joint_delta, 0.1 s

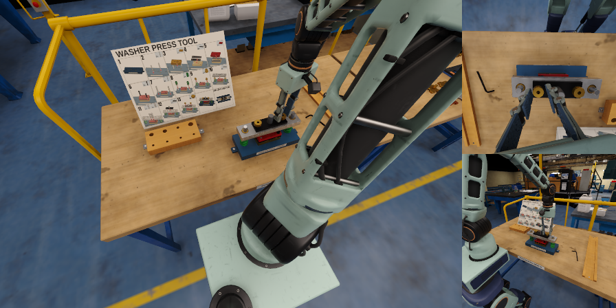R joints 68 16 39 117 -12 51 141, 367 -222 147, 1 1 -100, -28 96 0, 34. Torso joints 385. Base. Camera -15 112 627, 50 -18 -85, -34 -94 0

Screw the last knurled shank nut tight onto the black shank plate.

R529510536498483504251506
